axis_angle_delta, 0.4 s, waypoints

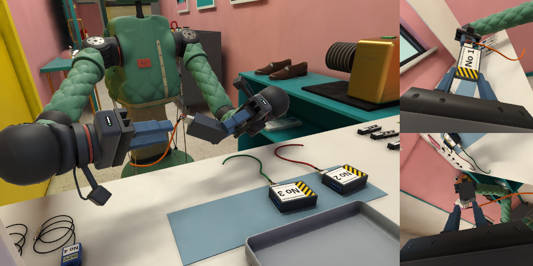R 999 -289 153, -9 98 -15, -58 -18 -79, 28. L 1003 -160 119, 25 -97 -5, -65 -13 -75, 50. Camera 1402 -429 343, -80 43 -42, 50 86 -5

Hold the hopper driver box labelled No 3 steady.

right position: -0.5 -1.3 0.4; rotation: -0.87 -0.48 -0.13 17.1
left position: 1.8 -0.2 -2.0; rotation: 0.47 0.83 0.30 15.0; gripper: 4.0
